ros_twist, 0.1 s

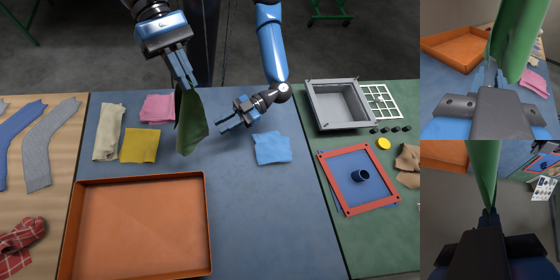R 484 -18 392, 68 48 -55, -61 79 -7, 6. L 459 75 156, 46 -85 -26, -88 -48 0, 26. Base. Camera 738 10 704, -39 5 -92, 0 100 6

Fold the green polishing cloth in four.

right_twist: {linear: {x: 0.000, y: 0.000, z: 0.000}, angular: {x: 0.00, y: 0.00, z: 0.00}}
right_gripper: {position: 0.005}
left_twist: {linear: {x: 0.011, y: -0.015, z: -0.004}, angular: {x: 0.00, y: 0.00, z: 0.00}}
left_gripper: {position: 0.026}
cmd_vel: {linear: {x: 0.000, y: 0.000}, angular: {z: 0.00}}
